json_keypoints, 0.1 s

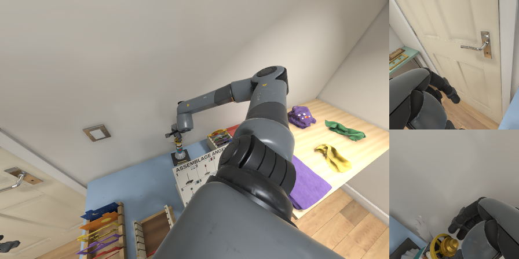R 476 -436 222, -2 -2 -100, 88 -48 0, 38, tips 17 20 123, 26 74 125, 6 74 124, -13 41 64. L 547 209 331, 11 -26 -96, -85 -52 4, 26, tips 17 -17 123, 26 -75 125, 6 -43 75, -13 -40 66. Base. Head -55 45. Camera 97 -67 803, 41 -58 -70, -82 -57 0
{"right": {"points": [478.2, -433.5, 341.7, 450.7, -422.5, 221.8, 501.7, -450.2, 221.6], "thumb": [16.6, 19.6, 123.3], "index": [26.0, 74.3, 124.7], "middle": [5.6, 74.0, 124.1], "ring": [-13.2, 41.1, 64.2]}, "left": {"points": [533.3, 240.2, 446.2, 527.2, 197.2, 332.1, 566.2, 220.8, 330.2], "thumb": [16.6, -17.2, 123.5], "index": [26.1, -75.2, 125.0], "middle": [5.6, -43.4, 74.6], "ring": [-13.1, -40.3, 66.4]}, "base": [0.0, 0.0, 0.000], "head": [-0.961, 0.779]}

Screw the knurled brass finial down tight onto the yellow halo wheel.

{"right": {"points": [478.0, -435.2, 340.6, 448.5, -431.3, 220.7, 505.5, -442.9, 220.4], "thumb": [16.7, 19.4, 123.3], "index": [26.5, 74.3, 124.7], "middle": [5.6, 74.1, 124.0], "ring": [-13.4, 40.9, 66.0]}, "left": {"points": [533.3, 240.3, 446.2, 527.4, 197.3, 332.0, 566.4, 221.0, 330.2], "thumb": [16.5, -17.3, 123.5], "index": [26.2, -75.2, 125.0], "middle": [5.6, -44.3, 73.9], "ring": [-13.3, -40.6, 66.1]}, "base": [0.2, 0.0, 0.000]}
